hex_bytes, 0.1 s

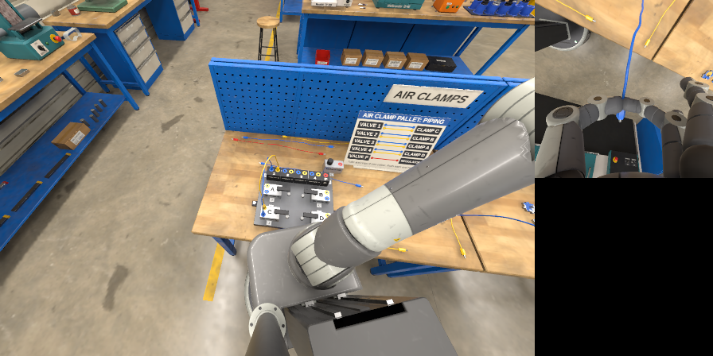R 759 498 109, 8 98 -19, 97 -3 26, 0, tips 0 -12 158, 30 94 176, 0 6 161, -30 94 176. Base. Camera 890, 0 85 52, 100 0 0

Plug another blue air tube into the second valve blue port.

8807856C37F07F7775FF1800800800800800800800800800800800800800800800
